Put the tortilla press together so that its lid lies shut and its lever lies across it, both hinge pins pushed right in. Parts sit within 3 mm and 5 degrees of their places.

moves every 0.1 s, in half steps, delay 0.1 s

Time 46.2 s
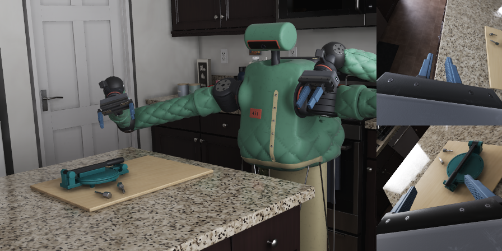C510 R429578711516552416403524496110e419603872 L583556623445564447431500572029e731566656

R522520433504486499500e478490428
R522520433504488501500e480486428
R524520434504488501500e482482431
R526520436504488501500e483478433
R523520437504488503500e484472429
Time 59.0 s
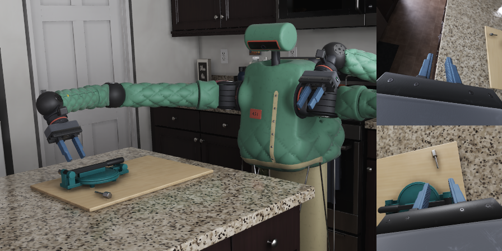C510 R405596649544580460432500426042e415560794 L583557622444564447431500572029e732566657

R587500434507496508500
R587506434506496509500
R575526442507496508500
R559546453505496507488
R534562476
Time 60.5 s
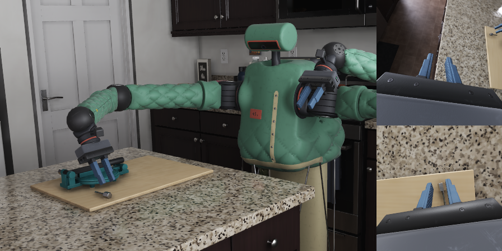C510 R431611628539587469436500423030e423560772 L583556623444564447431500572029e731566656

R502522502498498500512
R502548500
R502558500e508532481
R500542502
R499522504
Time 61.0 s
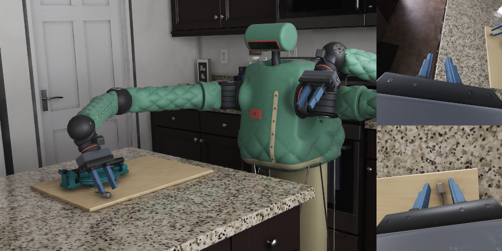C510 R432619628539586468437500422042e423564772 L583556623444564447431500572029e731566656

hold
hold
R502496502500500500460
R500496502500500500460
R500498502500500500460
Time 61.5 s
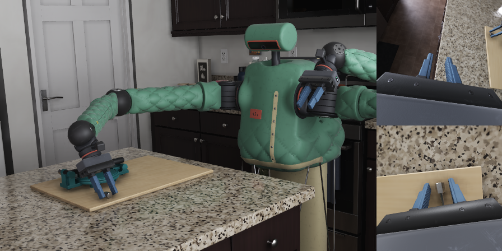C510 R432622628539586468437500422042e423565772 L583556623444564447431500572029e732566657

R499496504500500500464
hold
hold
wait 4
R500466502
R499432504
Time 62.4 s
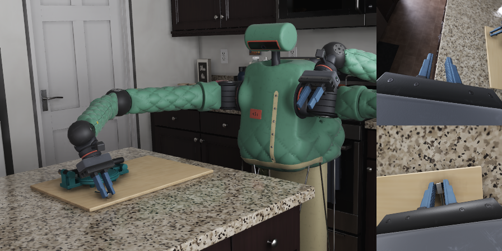C510 R431622628539587469437500422020e423565772 L583556623444564447431500572029e731566656

R498404510500502500500
R498408520500506500500
R494424527500520500500
R493448533500532500500
R490466539500538500500e484470546
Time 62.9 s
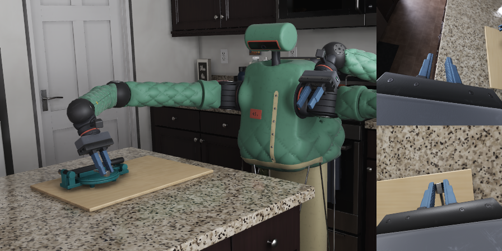C510 R431603631537587466433500426020e422556776 L584556623444564447431500572029e731566657

R491474543498540498500e485466552
R491482545498540500500e485472550
R490488547500540500500e488476547
R491492543500538500500
R489496543500538500500
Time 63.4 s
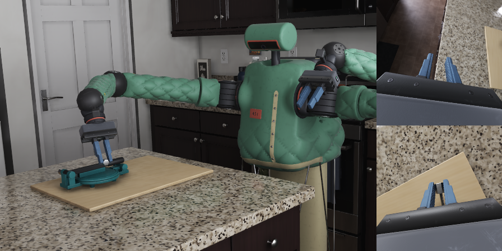C510 R429598641523586455411500454020e417547793 L583556623444564447431500572029e732566657

R489498543500540500500
R489498543500538500500
R491496541500538500500
R491496541500540500500
R492496539502540500500
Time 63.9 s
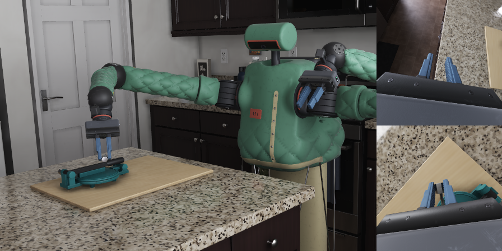C510 R426598651507586450401500486020e415540805 L583556623444564447431500572029e732566657

R492496539502538500500e506470511
R491498541500540500500e507466514
R492496539500540500500e506474511
R492496539500540500500e507476508
R492498539500540500500
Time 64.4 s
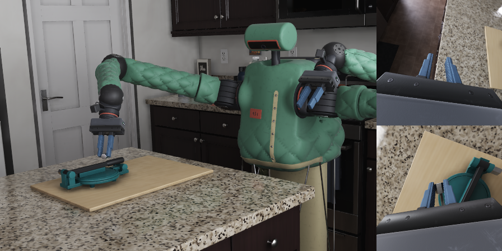C510 R424597660489586451402500522020e416531812 L583556623444564447431500572029e732566657

R492496539500540500500
R492498537502538500500
R490496537500538500500
R492498537500538500500
R490496539500540500500
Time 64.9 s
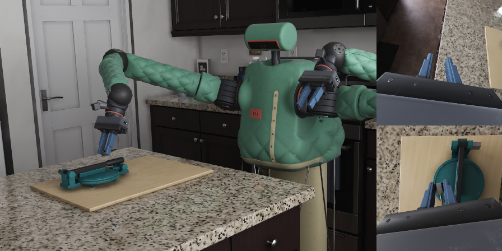C510 R422597669473586458416500554020e418525816 L583556623444564447431500572029e732566657

R492496537502540500500e509482488
R492498537502540500500e509482486
R492498537500540500500e507486485
R492496537500540500500e505490487
R492498539500538500500e505490485
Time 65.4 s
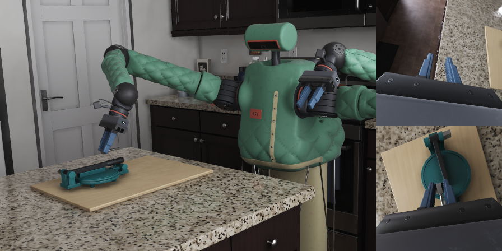C510 R420597678460586470440500580020e419521817 L583556622444564447431500572029e731566657

R492498539502538500500
R492496539500540500500
R492496537500540500500
R492496539500540500500
R492496539502540500500
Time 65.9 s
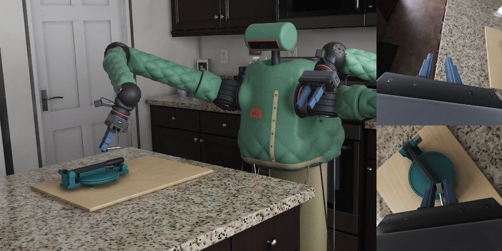C510 R417597687452586485471500596020e420518816 L583556623444564447431500572029e732566657

R492498539502540500500e506492483
R489498541500540500500e508490483
R489498541500540500500e505496487
R491496541500540500500
R491496543500540500500
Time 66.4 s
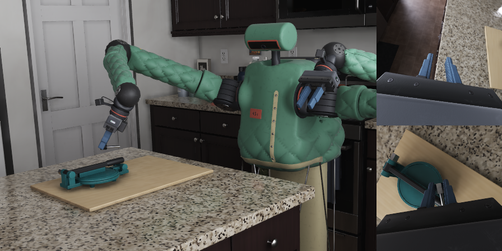C510 R415597697450586503506500600020e421516816 L583556623444564447431500572029e731566657

R489498543500540500500
R489500545500540500500
R491502545502540500500
R491504545502538500500e499502494
R491510543500540500500e499502494
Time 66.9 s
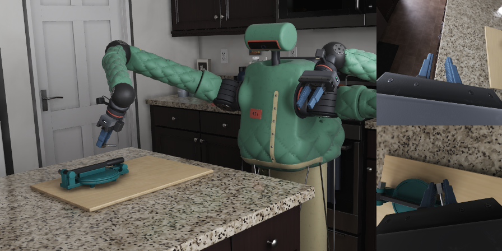C510 R413598707454586520540500592020e421517817 L583556623444564447431500572029e731566656

R491514541500538500500
R492528539500538500500
R493542531500534500500
R499558516500522500500
R504566503
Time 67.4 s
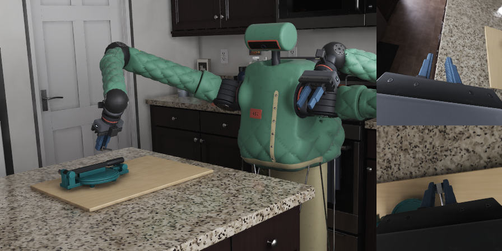C510 R411604716463586534568500574020e420519818 L583556623444564447431500572029e731566657

R512554490
R520530484
R517510487
hold
hold
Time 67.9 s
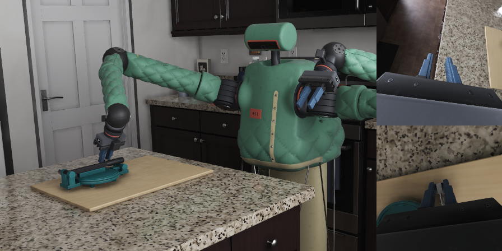C510 R413615714464586536571500571020e419524813 L583556622444564447431500572029e732566657

hold
R500498498
R504498493
hold
hold
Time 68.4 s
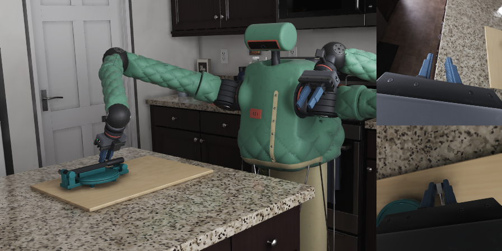C510 R414616713464586536571500571020e419524812 L583556623444564447431500572029e732566657

hold
hold
R505496497
R512496490e506498473
R518496483e507496465
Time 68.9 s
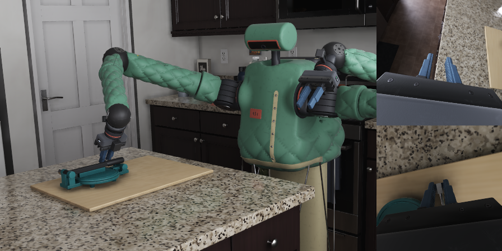C510 R414616712464586536571500571020e419524811 L583556623444564447431500572029e732566657

R523496480
R525496477
R523496476
R523496478
R520496482
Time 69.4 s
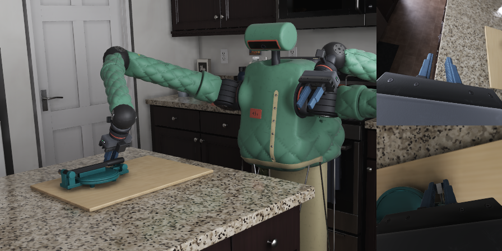C510 R420616707464586536571500571020e420523804 L583556623444564447431500572029e732566657

R518496483
R515496485
hold
hold
hold
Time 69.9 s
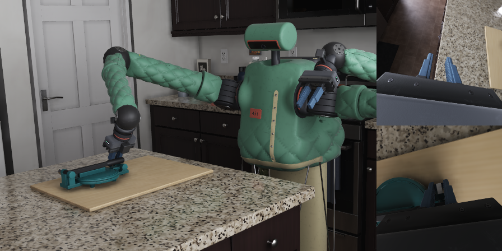C510 R423616703464586537571499570020e422523800 L583556623444564447431500572029e732566657

R500496500498498500510
hold
hold
R502496500
R499494506
R488472516
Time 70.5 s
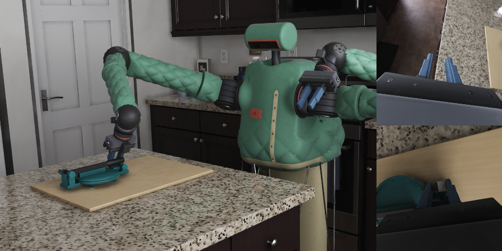C510 R424615702464586536570500571030e422523800 L584557622444564447431500572029e732566657

R478446526500500500540
R488416528500500500540e509466526
R507400524500500500540e515454524
R533396527500500500540
R552404535
